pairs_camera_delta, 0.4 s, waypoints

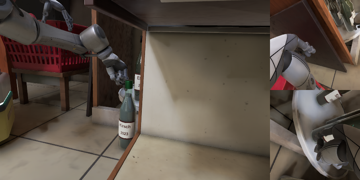R -66 -6 743, 20 98 -7, 56 -6 82, 0, tips 27 85 102, 33 116 132, 5 44 71, -11 41 63. L -377 -302 831, -5 97 24, -88 7 -47, 104, tips 9 10 133, 25 -112 135, 7 -113 135, -11 -113 131. Camera 250, 4 -97 -24

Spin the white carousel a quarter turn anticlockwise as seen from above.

R: position x=-3 y=+0 z=+88 rotation rx=+9.7 ry=-9.0 rz=-4.2 thumb thumb_x=+0 thumb_y=+0 thumb_z=+0 index index_x=-1 index_y=+2 index_z=-1 middle middle_x=+0 middle_y=+0 middle_z=-1 ring ring_x=+0 ring_y=+0 ring_z=+0 | L: position x=+0 y=+1 z=+0 rotation rx=+0.0 ry=+0.0 rz=-0.1
